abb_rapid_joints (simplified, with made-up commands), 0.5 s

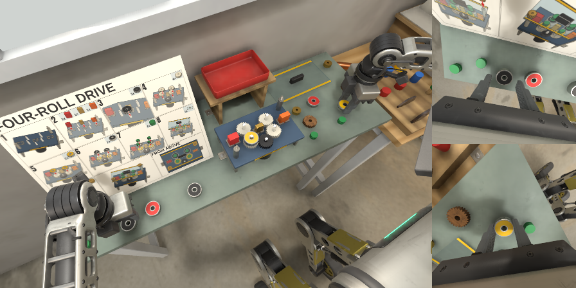R joints 97 67 -98 113 -88 88 -14, 400 -294 21, 0 0 -100, -87 50 0, 37. L joints 97 76 -94 93 92 -93 11, 420 443 44, 0 0 -100, -11 -99 0, 53. Torso joints 324. Camera 211 267 624, 42 -20 -89, -51 -86 -4
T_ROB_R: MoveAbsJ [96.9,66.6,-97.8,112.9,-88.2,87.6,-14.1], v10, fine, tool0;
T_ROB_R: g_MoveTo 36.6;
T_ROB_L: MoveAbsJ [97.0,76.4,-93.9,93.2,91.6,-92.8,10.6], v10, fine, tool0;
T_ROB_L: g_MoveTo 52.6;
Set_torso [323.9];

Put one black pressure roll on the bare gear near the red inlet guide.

T_ROB_R: MoveAbsJ [103.0,52.4,-95.5,111.8,-81.0,91.6,0.8], v300, fine, tool0;
T_ROB_R: g_MoveTo 0.0;
T_ROB_L: MoveAbsJ [97.1,76.4,-93.8,93.3,91.7,-93.0,10.6], v10, fine, tool0;
Set_torso [322.9];
